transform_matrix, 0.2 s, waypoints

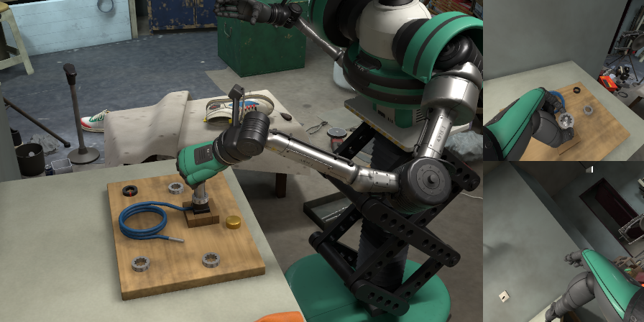R 267 -433 1093, 77 63 0, 59 -72 36, 96, tips 15 -12 123, 21 106 124, 4 106 125, -13 107 122, -28 104 102. L 586 102 941, -21 -54 -81, -95 31 4, 19, tips 15 -23 125, 15 -68 125, 7 -45 64, -10 -42 57, -22 -41 52. Base. Camera 920 1068 1583, -35 -78 -52, -91 41 0
right matrix: -0.223 0.594 0.773 0.267 0.277 -0.722 0.634 -0.433 0.935 0.355 -0.004 1.093; gripper: 0.096; thumb: 0.015 -0.012 0.123; index: 0.021 0.106 0.124; middle: 0.004 0.106 0.125; ring: -0.013 0.107 0.122; little: -0.028 0.104 0.102
left matrix: -0.226 -0.951 -0.210 0.586 -0.783 0.306 -0.542 0.102 0.580 0.041 -0.814 0.941; gripper: 0.019; thumb: 0.015 -0.023 0.125; index: 0.015 -0.068 0.125; middle: 0.007 -0.045 0.064; ring: -0.010 -0.042 0.057; little: -0.022 -0.041 0.052
base: 0.000 0.000 0.000

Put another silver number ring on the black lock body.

right matrix: -0.223 0.594 0.773 0.267 0.276 -0.722 0.634 -0.433 0.935 0.355 -0.003 1.093
left matrix: -0.227 -0.951 -0.210 0.586 -0.783 0.306 -0.542 0.102 0.580 0.041 -0.814 0.937; gripper: 0.004; thumb: 0.016 -0.031 0.123; index: 0.016 -0.061 0.125
